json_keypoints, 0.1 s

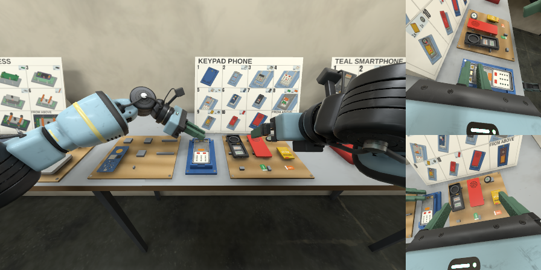R 551 -194 115, 75 0 -67, 0 -100 0, 110. L 648 7 45, 1 -82 -57, -100 -1 0, 15. Base. Head 0 35. Camera 263 0 315, 82 0 -58, 0 -100 0
{"right": {"points": [461.4, -193.8, 194.4, 551.0, -128.8, 114.6, 551.0, -258.8, 114.6]}, "left": {"points": [646.8, 105.5, 113.3, 630.1, 6.3, 45.5, 665.5, 6.8, 45.4]}, "base": [0.0, 0.0, 0.000], "head": [0.001, 0.615]}

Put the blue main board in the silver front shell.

{"left": {"points": [642.4, 113.4, 120.8, 627.9, 13.9, 53.0, 663.3, 15.1, 52.9]}, "base": [0.1, 0.1, 0.000], "head": [-0.001, 0.616]}
